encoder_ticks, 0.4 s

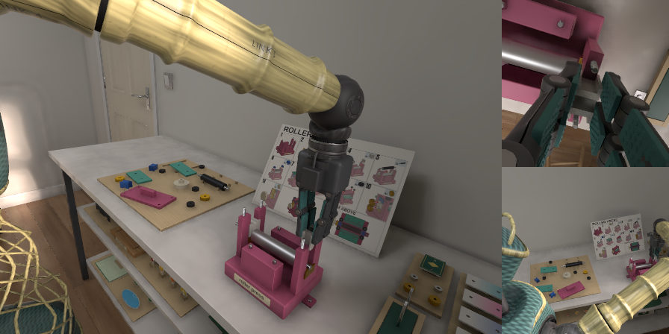R joints 119 43 40 70 -59 -72 -18, 893 -486 169, 1 0 -100, 51 -86 1, 20. Torso joints 618. Base. Camera 634 -856 442, 30 89 -35, 95 -29 7
3398,2533,2506,2841,1373,1234,1845,20,618,0,0,2048

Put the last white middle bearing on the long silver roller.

3382,2532,2499,2843,1374,1256,1846,8,618,0,0,2048
